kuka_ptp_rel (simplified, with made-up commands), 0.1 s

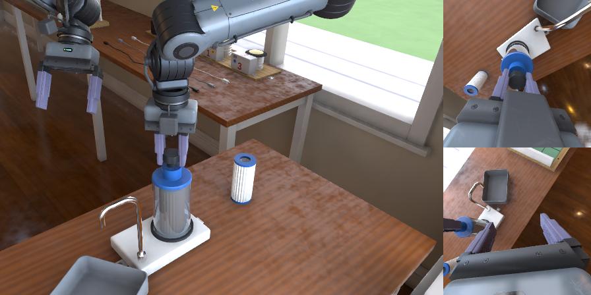R joints 43 69 -108 131 19 -62 -99, 336 -256 1099, 58 -2 -82, -4 -100 0, 94. L joints 53 4 -87 73 -77 -35 155, 383 -33 1023, 0 0 -100, 1 -100 0, 34. Torso joints 728. Base. Camera 1053 74 1470, -85 -1 -53, -5 100 6

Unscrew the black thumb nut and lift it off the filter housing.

L: GRIP(45.1)
